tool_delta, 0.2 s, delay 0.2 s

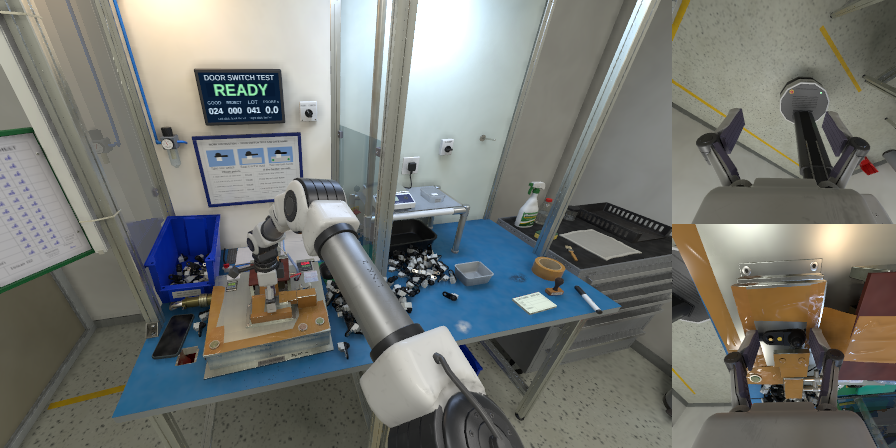R -198 621 638, 0 100 -1, -21 1 98, 64. L -561 430 -30, 0 100 0, 53 0 84, 96. Camera 758, 0 48 88, 100 0 0

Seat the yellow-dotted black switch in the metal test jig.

R500500489500500500499 L500500500500500500500
